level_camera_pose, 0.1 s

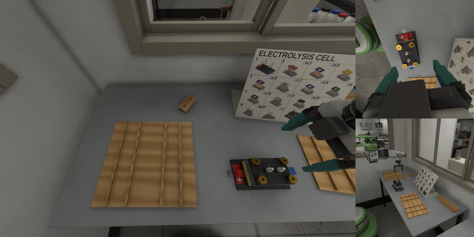R 304 292 99, 0 100 0, -2 0 100, 94. Base. Camera 523, 0 85 52, 100 0 0
R576573275500600500498500600094 B500500500

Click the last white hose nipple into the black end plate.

R576572276500600500498500600094
